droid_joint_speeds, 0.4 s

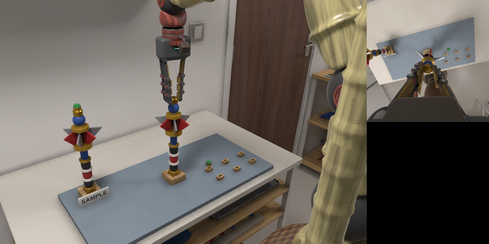R joints -3 6 19 83 0 72 11, 595 32 1112, 0 0 -100, -14 -99 0, 26. Torso joints 139. Base. Camera -172 520 1471, 74 -51 -44, -56 -83 1

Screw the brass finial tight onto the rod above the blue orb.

[0.01, -0.01, 0.00, 0.00, 0.01, 0.00, 2.12, 1.00, 0.000, 0.000, 0.000, 0.000]
